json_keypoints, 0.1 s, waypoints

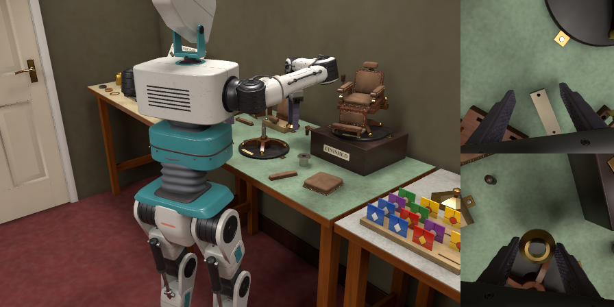R 547 -181 103, 0 0 -100, -79 -61 -1, 61. L 537 128 58, 0 0 -100, -93 -36 0, 76. Base. Camera -1134 -848 753, 79 46 -40, 49 -87 -4
{"right": {"points": [546.5, -181.6, 222.9, 579.2, -156.5, 103.1, 514.7, -205.9, 102.7]}, "left": {"points": [537.2, 127.6, 178.1, 492.5, 110.5, 58.1, 581.9, 144.8, 58.1]}, "base": [0.0, 0.0, 0.000]}

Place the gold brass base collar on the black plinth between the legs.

{"right": {"points": [495.1, -121.5, 271.7, 515.7, -92.0, 151.9, 474.3, -149.8, 151.6]}, "left": {"points": [537.8, 127.8, 178.7, 492.7, 110.2, 58.9, 582.0, 144.5, 58.4]}}
